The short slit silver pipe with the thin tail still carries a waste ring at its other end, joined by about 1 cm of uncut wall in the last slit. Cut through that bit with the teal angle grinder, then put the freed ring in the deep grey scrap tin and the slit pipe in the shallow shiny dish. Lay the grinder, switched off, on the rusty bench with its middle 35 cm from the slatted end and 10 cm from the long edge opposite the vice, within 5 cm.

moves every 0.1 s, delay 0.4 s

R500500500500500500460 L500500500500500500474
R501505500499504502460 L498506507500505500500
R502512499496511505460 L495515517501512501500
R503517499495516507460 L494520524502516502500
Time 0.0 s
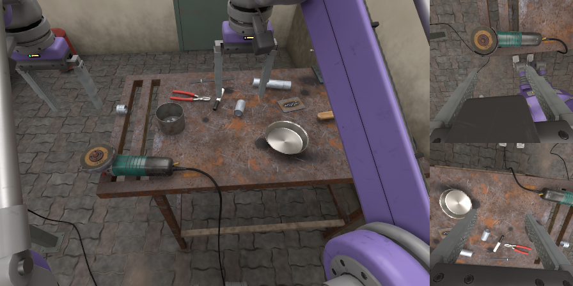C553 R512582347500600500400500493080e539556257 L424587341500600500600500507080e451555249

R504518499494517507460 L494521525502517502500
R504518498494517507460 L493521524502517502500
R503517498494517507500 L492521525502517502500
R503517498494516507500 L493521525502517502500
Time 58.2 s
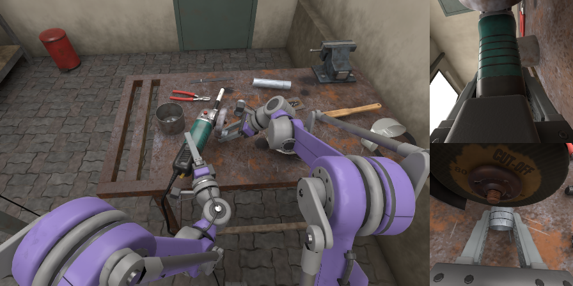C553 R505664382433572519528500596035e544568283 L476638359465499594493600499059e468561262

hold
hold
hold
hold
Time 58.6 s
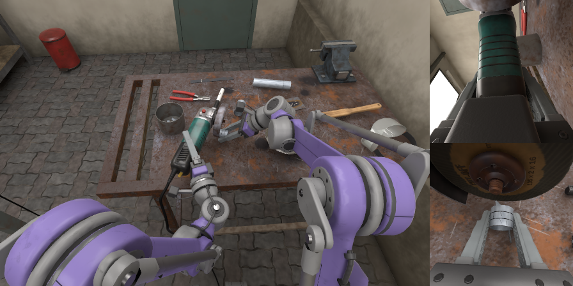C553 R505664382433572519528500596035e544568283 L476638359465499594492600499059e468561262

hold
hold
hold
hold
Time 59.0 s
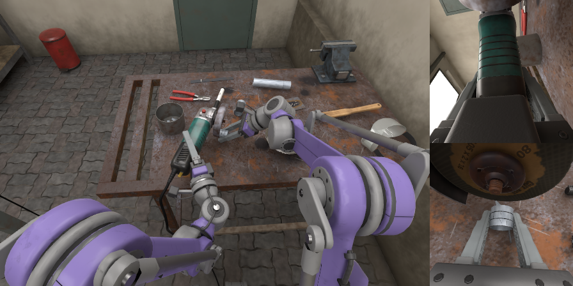C553 R505664382433572519528500596035e544568283 L476638359465499594492600499059e468561262

hold
hold
hold
hold
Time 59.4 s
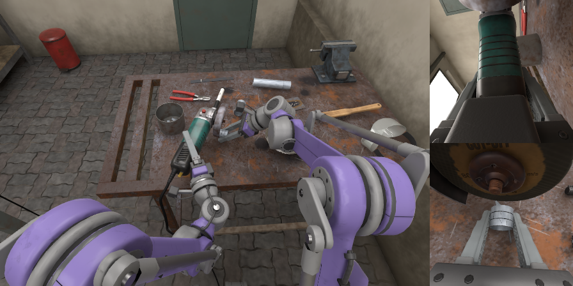C553 R505664382433572519528500596035e544568283 L476638359465499594492600499059e468561262

hold
hold
hold
hold
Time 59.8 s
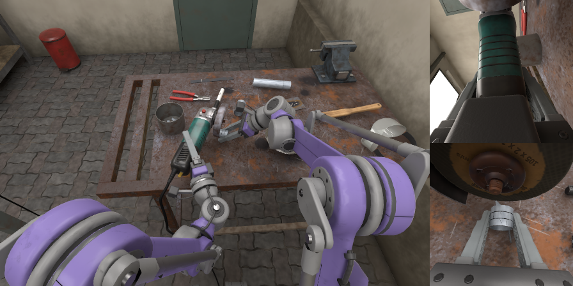C553 R505664382433572519528500596035e544568283 L476638359465499594492600499059e468561262

R500501500500500499510
R500499500501500499508
R501496500504500499500
R502493499508500498500 L500497499
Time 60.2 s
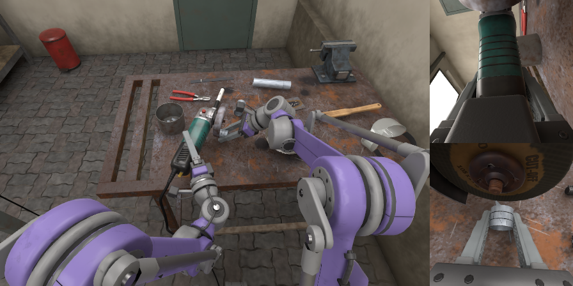C553 R505664382433572519528500596035e544568283 L476638359465499594492600499059e468561262

R502493498512500496500
R502495497516500495500
R502497498518500495500
R501498499516500495500
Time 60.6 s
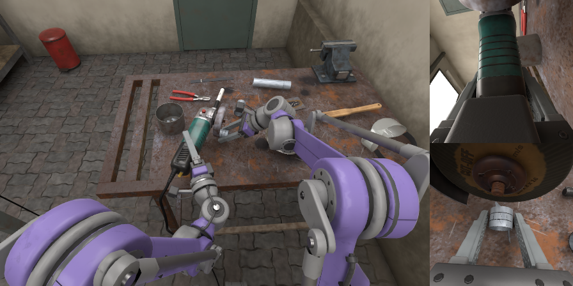C553 R505663382434572522528496596043e543567281 L476638359465499594492600499059e468561261

R500499500510500497500
hold
hold
R500500499500500500460
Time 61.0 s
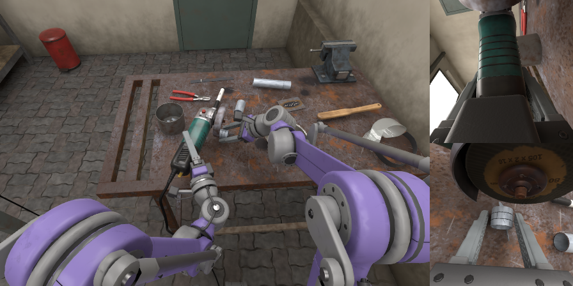C553 R506661382440569541526469591043e543562273 L476638359465499594492600499059e468561262

R500500499500500500460
R500499499500500500460
R500499499500500500490
R500500499500500500490
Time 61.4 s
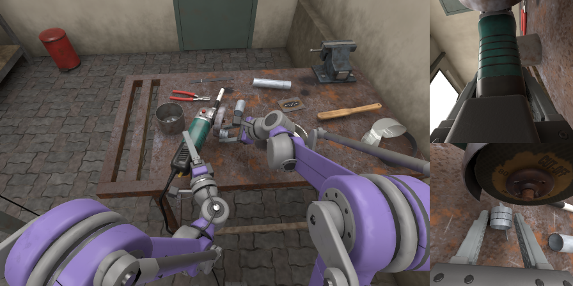C553 R506661382440568543526466590043e543562272 L476638359465499594492600499059e468561261

R500500499500500500490
R500499499499500501500
R500499500493500502500
R501499500486500504500
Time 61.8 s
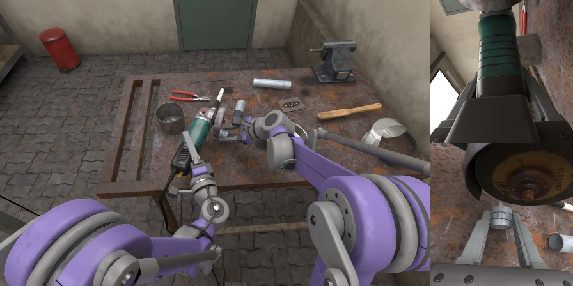C553 R506661382440568543526466590035e543562272 L476638359465499594492600499059e468561261

R501499500483500505500
R500499499482500505500
R500500499482500505500
R500500499483500506500
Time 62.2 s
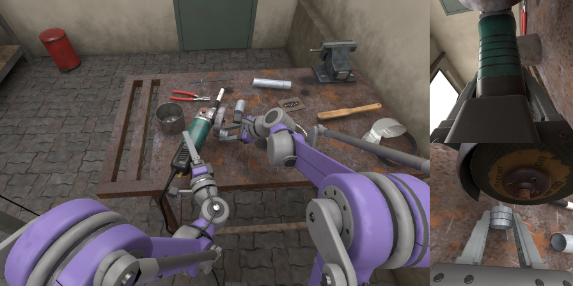C553 R506661382439570538526473593035e543562273 L476638359465499594492600499059e468561262

R500500499483500506500
R500500499482500505500
R500500500482500505500
R500500500484500505510
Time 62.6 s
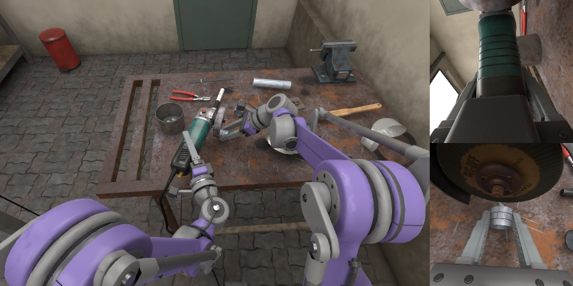C553 R506661382433572518528501596035e544566280 L476638359465499594492600499059e468561261

R500501499491500503508
R500501499
R500500499500500500500
R500499499501500499500
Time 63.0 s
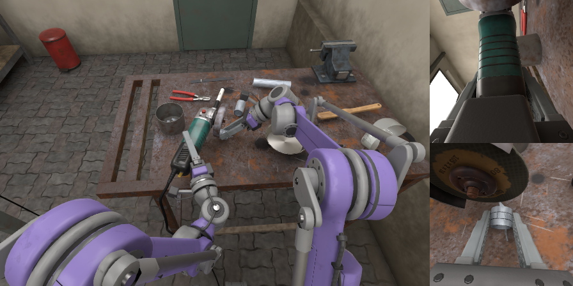C553 R506661382427569499527529592035e545573289 L476638359465499594493600499059e468561262

R500500499507500498500
R499500499514500496500
R500499499518500495500
R500499499518500495500
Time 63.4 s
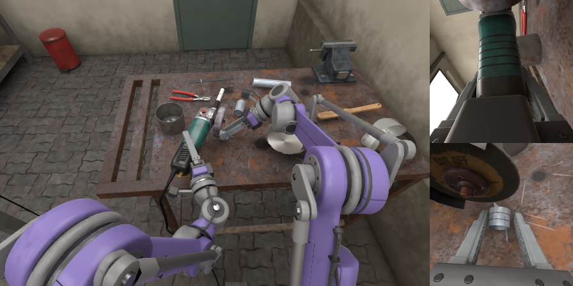C553 R506661382426568496526534590043e546575292 L476638359465499594492600499059e468561262

R500500500518500495500
R500500500518500495500
R500499499518500494500
R500499499518500494500
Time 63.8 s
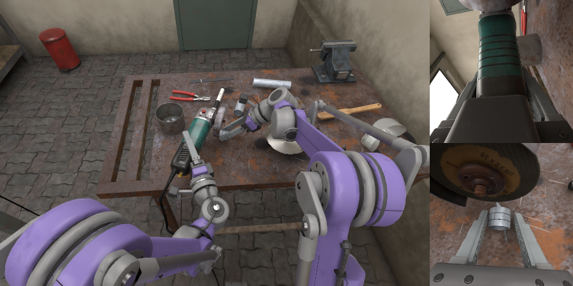C553 R506661382430571510527513595043e545570286 L476638359465499593492600499059e468561262

R500499499518500495500
R501499499516501496500
R501499499510501497500
hold
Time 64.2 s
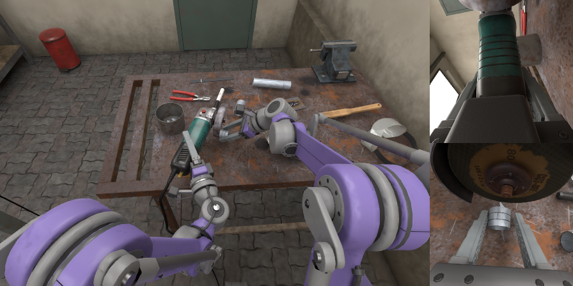C554 R511665382437571532527481595043e549567276 L481641359464499593492600499059e474564262

hold
hold
hold
hold
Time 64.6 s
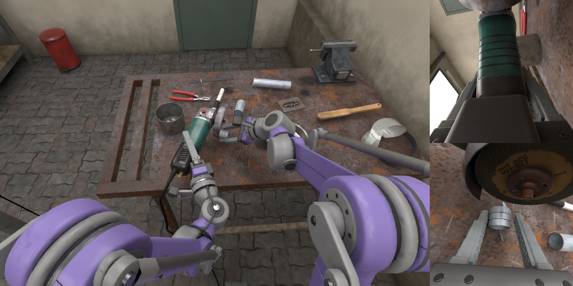C554 R511664382440568543526466590043e548565272 L481641359464499593492600499059e474564262

hold
hold
hold
hold
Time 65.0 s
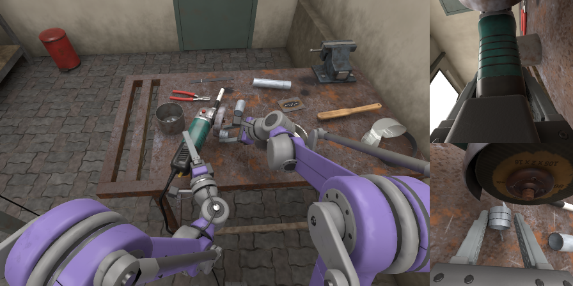C553 R506661382440568543526466590043e543562272 L476638359465499594492600499059e468561261

hold
hold
hold
hold
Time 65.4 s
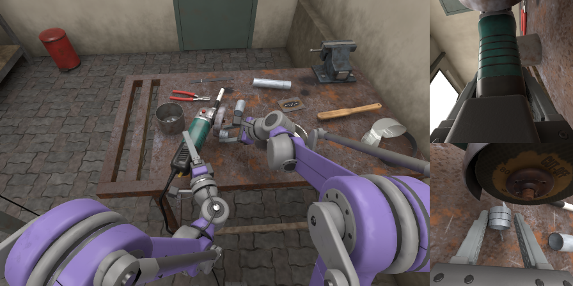C553 R506661382440568543526466590043e543562272 L476638359465499594492600499059e468561261

hold
hold
R501500499503500499500
R502499498505500499460
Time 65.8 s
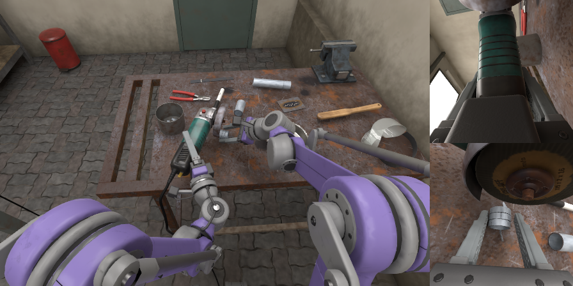C553 R506661382440568543526466590043e543562272 L476638359465499594492600499059e468561261

R501499498504500499460
R501500499502500500460
R500500500500499500464
hold
